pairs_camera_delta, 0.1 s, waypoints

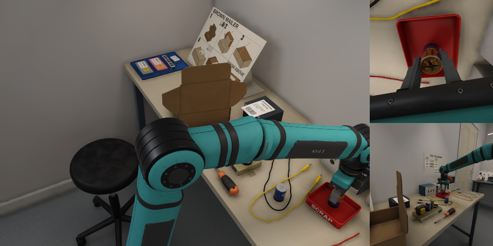R 471 223 1027, 0 76 65, 72 -45 53, 34. Base. Camera 1703, 0 -76 -65

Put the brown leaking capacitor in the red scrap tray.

position x=+1 y=+13 z=+11 rotation rx=+0.0 ry=+0.1 rz=-0.1 grip=-9 | base forward=+0 left=+0 turn_left=+0.0
